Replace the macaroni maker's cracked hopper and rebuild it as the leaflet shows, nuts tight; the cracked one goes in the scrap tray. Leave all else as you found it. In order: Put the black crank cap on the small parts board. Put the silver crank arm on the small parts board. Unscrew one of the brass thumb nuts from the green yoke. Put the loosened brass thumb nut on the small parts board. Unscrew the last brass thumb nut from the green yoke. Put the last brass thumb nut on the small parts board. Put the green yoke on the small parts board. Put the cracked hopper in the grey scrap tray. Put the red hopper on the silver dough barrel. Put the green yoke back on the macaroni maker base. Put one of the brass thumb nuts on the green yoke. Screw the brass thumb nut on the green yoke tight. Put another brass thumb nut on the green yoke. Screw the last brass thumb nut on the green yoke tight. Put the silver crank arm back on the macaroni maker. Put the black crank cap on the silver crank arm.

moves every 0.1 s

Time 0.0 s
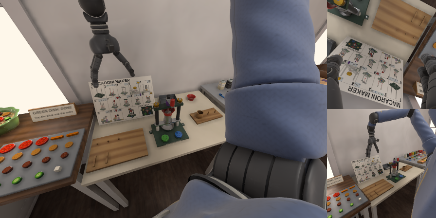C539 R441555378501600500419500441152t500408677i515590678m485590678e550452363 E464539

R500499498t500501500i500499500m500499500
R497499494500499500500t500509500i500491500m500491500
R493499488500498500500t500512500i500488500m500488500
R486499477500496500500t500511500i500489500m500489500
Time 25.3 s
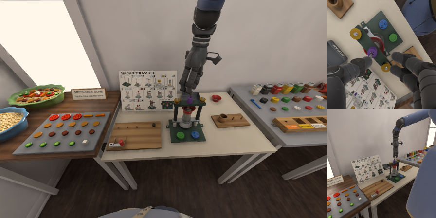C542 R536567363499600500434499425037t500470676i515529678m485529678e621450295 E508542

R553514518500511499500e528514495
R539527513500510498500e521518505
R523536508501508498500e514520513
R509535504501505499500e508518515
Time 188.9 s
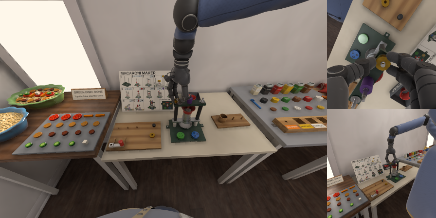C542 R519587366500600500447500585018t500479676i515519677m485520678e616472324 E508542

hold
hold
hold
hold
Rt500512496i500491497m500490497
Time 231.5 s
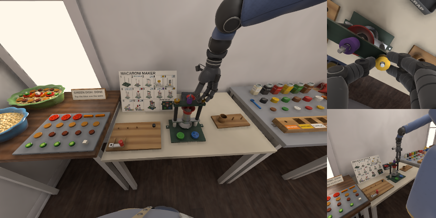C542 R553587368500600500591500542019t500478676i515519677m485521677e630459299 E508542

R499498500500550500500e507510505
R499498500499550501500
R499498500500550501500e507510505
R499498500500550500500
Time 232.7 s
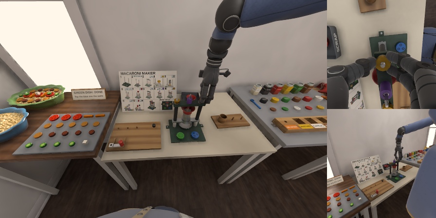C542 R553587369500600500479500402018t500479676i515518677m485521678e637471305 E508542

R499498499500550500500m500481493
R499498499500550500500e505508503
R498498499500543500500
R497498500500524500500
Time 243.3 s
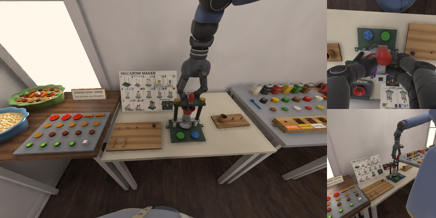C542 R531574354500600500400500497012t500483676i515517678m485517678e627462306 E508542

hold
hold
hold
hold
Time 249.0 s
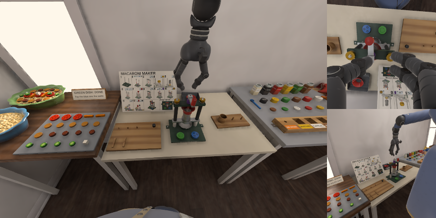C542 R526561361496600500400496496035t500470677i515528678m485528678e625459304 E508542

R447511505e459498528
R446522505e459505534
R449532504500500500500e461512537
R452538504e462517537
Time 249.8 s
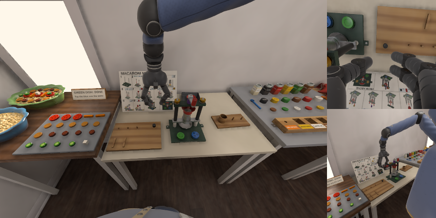C542 R488593365499600499400499495036t500470677i515528678m485528678e590469332 E508542

R474555502e472530529
R479556502501500500500e476533528
R485554501e482534526
R491549500501500500500e486533522
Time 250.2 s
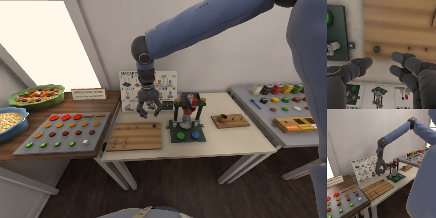C542 R480616366500600499400500495036t500470677i515528678m485528678e578481344 E508542

R495538499e492526516
R498525499
R499512499
hold
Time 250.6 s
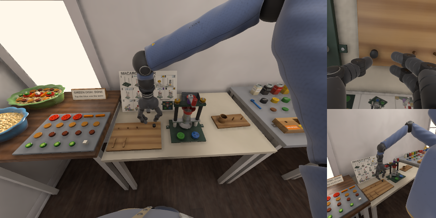C542 R479626366500600500400500495036t500470677i515528678m485528678e575489349 E508542

R499500499
hold
hold
hold
R505501500
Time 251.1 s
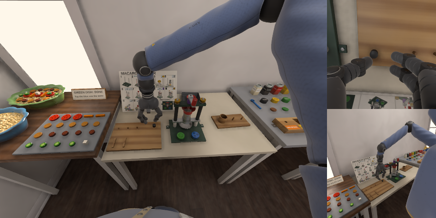C542 R480626366500600500400500495036t500470677i515528678m485528678e576489349 E508542

R511505500
R513514500
R511521500
R506520500e501513506
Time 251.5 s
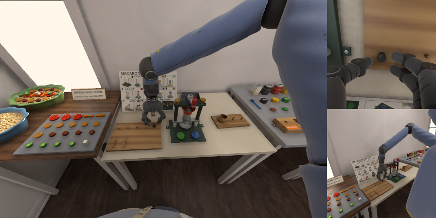C542 R485633366500600500400500495036t500470677i515528678m485528678e579493350 E508542

R501515500t500504500i500496500m500496500e498509504
R499510499t500512500i500488500m500488500
R500508499i500488500
Rt500504500i500497500m500497500
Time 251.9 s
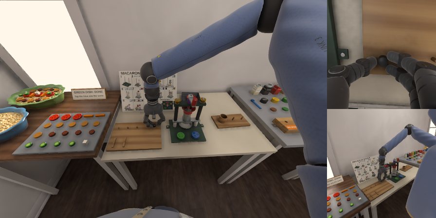C542 R485637367500600500400500495016t500480677i515519678m485519678e579496351 E508542

Rt500504499i500496499m500497499
Rt500508497i500493498m500494498
Rt500512496i500489497m500490497
Rt500509497i500492498m500493498
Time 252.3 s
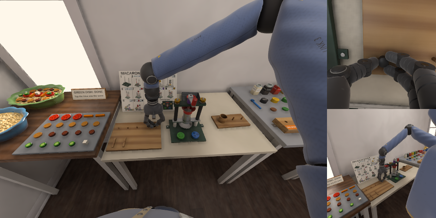C542 R485637367500600500400500495010t500483676i515517678m485515677e579496351 E508542

R499500499t500506498i500494498m500496499
Rm500497499
Ri500494498m500496499
Rt500508497i500493497m500495498
R499498499t500509496i500491497m500494498
R499491499
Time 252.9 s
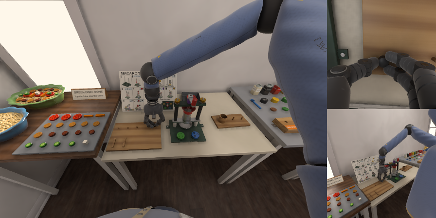C542 R485637367500600500400500495010t500483676i515517678m485515677e579496351 E508542

R499480499
R500464499t500509497m500494498e506478489
R501451499e508469483
R503442500e512465479
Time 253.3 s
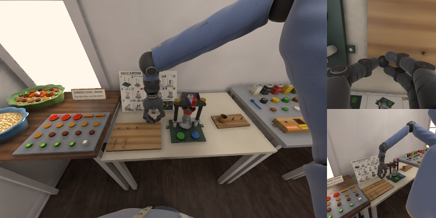C542 R486623366500600500400500495010t500484676i515517678m485515677e581487346 E508542

R507438500e515465476
R511435501e518465473
R515436501e520467472
R521439501e523469470
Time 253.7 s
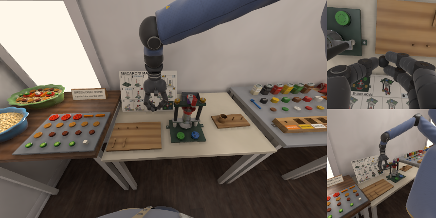C542 R491597367499600501400499495010t500484676i515517678m485515677e589471335 E508542

R527441502e526472469
R535447503e530476468
R542453504e533480468
R551464504e537487469
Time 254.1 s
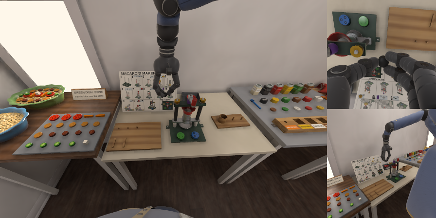C542 R505574368499600500400499495010t500484676i515517678m485515677e603460320 E508542

R556474505e539493471
R556487505e538500476
R550498505e533504482
R537505503
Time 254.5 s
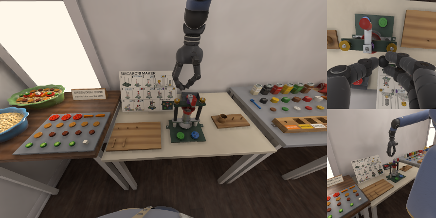C542 R528568371499600500400499495010t500484676i515517678m485515677e619459309 E508542

R522506502
R510505500
hold
hold
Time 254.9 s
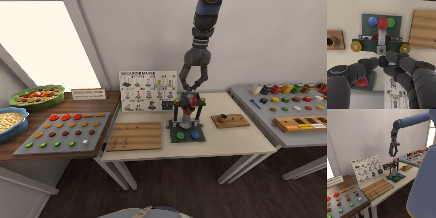C542 R535570371499600500400499496010t500484676i515517678m485515677e623461307 E508542

hold
R499500498499500499500
R500501497498500499500
R500502496496500500500
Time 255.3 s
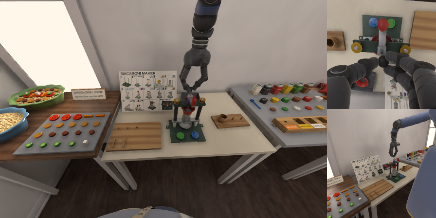C542 R535570371500600498400500495010t500484676i515517678m485515677e623461308 E508542

R501503496495500500500
R501503496495500500500
R500502497496500499500
R500502498493500499500
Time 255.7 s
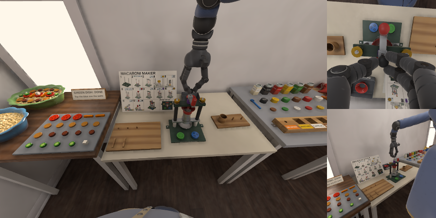C542 R536572369500600491400500495010t500484676i515517678m485515677e622462310 E508542

R499504501490500499500e481496509
R498505503489500499500e473490507
R498503503489500499500e474492509
R499502500
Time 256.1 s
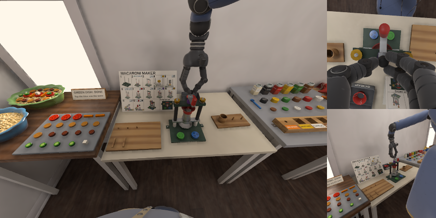C542 R536574370501597476400500496010t500484676i515517678m485515677e612459313 E508542

R500502499
R500501497500500500500
R499500496
R498500496
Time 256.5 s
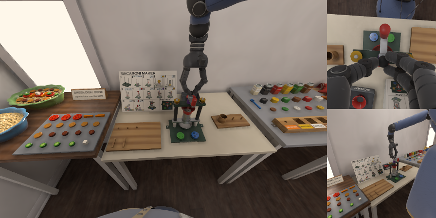C542 R536575369501597474400500496010t500484676i515517678m485515677e612459314 E508542

R498500496
R499500496505500500500
R499499496510500500500
R499499495512500501500
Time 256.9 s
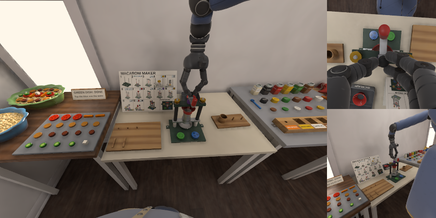C542 R536575368501598481400500495010t500484676i515517678m485515677e616460311 E508542

R499500496512500501500
R499501497512500501500e521507492
R498501497511500501500
hold
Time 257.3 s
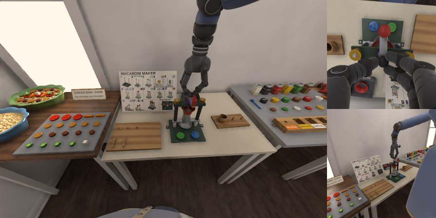C542 R536576368500600498400500495010t500484676i515516678m485515677e624461307 E508542

R499500499502500500500
hold
hold
R499499499
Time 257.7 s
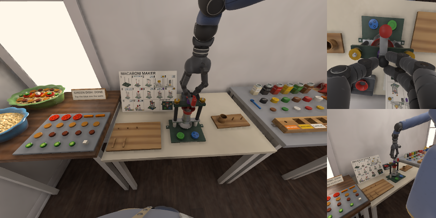C542 R536576368500600500400500495010t500484676i515516678m485515677e624461307 E508542

hold
Rt500507498i500493498m500495499
Rt500502499i500498499m500498499
Rt500499500i500501500m500501500
Rt500498500i500502500m500502500
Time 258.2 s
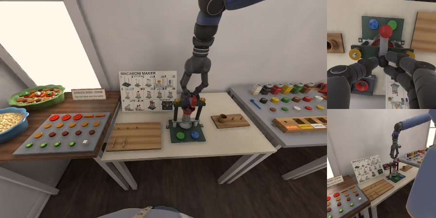C542 R536576368500600500400500495011t500483676i515517678m485516677e625461307 E508542

Rt500497500i500503500m500504500
Rt500496500i500504500m500505500
Rt500493500i500507500m500508500
Ri500505500m500505501
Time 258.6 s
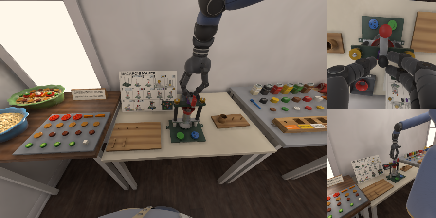C542 R536577368500600500400500495020t500478676i515521678m485521677e624461307 E508542

hold
Rm500501501
R498498499
R498494499
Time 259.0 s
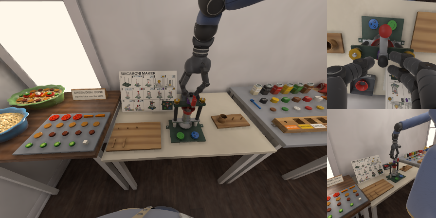C542 R536576368500600500400500495028t500474676i515524678m485524678e624461307 E508542

R498491499t500503500i500496500m500496500
R498489499t500504501
R498489499t500499500i500499500m500499500
R498492500t500503499i500497499m500497499
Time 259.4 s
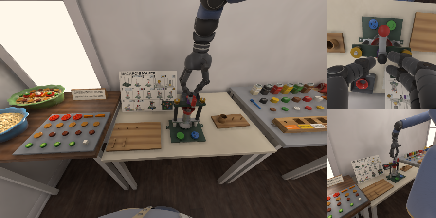C542 R536572368500600500400500495023t500476677i515522678m485521678e624460306 E508542

Rt500501500i500499500m500499500
R499499499t500506499i500496499m500496499
Rt500501501i500498501m500497501
Rt500504500i500496500m500496500
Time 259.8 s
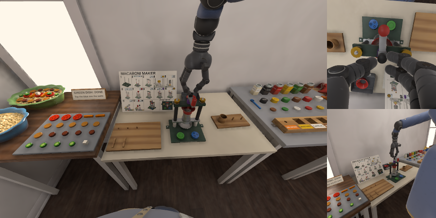C542 R536572368500600500400500495016t500480676i515519678m485518678e624460305 E508542

Rt500503501i500496501m500496501
Rt500504500i500495500m500495500
Rt500504500i500495500m500495500
Rt500505500i500495500m500494500
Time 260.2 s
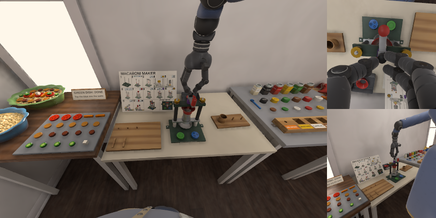C542 R536572368500600500400500495007t500484676i515514678m485513678e624460305 E508542

Rt500505500i500495500m500494500
Rt500505500i500495500m500494500
Rt500505500i500495500
Rt500502499i500498499m500498499
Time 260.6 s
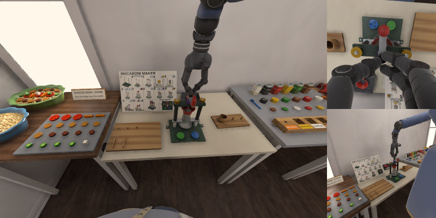C542 R536572368500600500400500495000t500490676i515508678m485507678e624460305 E508542

Rt500506498i500495498m500495498
Rt500509496i500492497m500492497
Rt500511496i500491497m500491497
R499499499t500506497i500495498m500495497
R499502499t500500501i500501500m500500499
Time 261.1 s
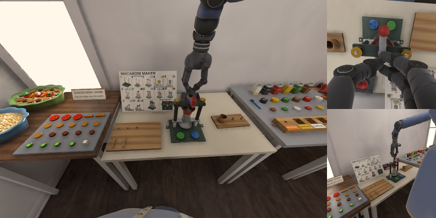C542 R536572368500600500400500495000t500493675i515505677m485504677e624460305 E508542

R499504499i500501500m500501500
R499506499t500501500i500499500m500499500
R499508499t500503499i500498500m500496500
R499510499
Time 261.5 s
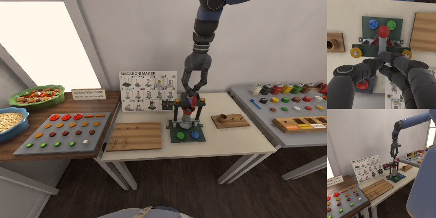C542 R536573368500600500400500495000t500492676i515505677m485505677e624460306 E508542

R499512500
R499515500m500497499
R500517499
hold
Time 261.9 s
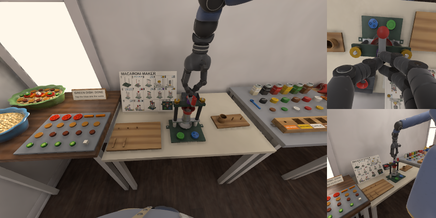C542 R536574369500600501400500495000t500491676i515505676m485504677e624461308 E508542

hold
hold
R500509499
R500499498m500498500
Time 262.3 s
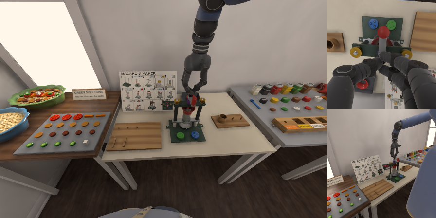C542 R536573369500600500400500495000t500492676i515505677m485504677e624461307 E508542

R500482495t500496500i500507501m500506501
R499464490t500481501i500520502m500520502e502484480
R498450481t500472501i500526501m500529501e501477471
R498448474t500475500i500525500m500526500e502478469
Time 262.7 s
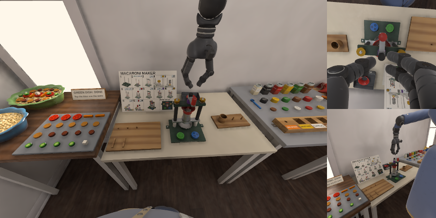C542 R536558363500600500400500495029t500472677i515524679m485524679e624454299 E508542

R499456473e504483472
R500467476e501482472
R500479483i500503500e497483475
R499488488e497487482
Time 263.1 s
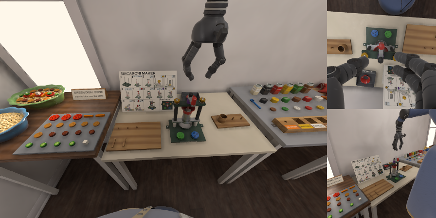C542 R536545354500600501400500495050t500463676i515535678m485535678e624446286 E508542

R499495493e499494492
R499498497
hold
hold
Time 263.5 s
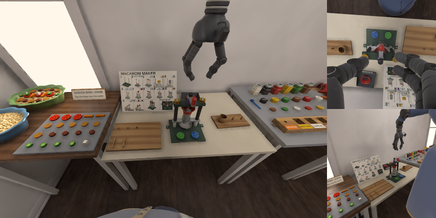C542 R536545353500600500400500495050t500463676i515535678m485535678e624445284 E508542

hold
hold
hold
hold
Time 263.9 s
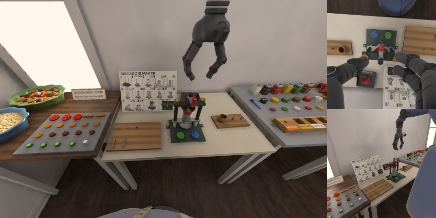C542 R536545353500600500400500495050t500463676i515535678m485535678e624445284 E508542

hold
hold
hold
hold
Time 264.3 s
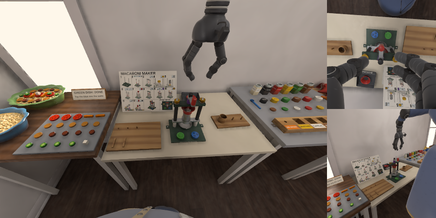C542 R536545353500600500400500495050t500463676i515535678m485535678e624445284 E508542

done
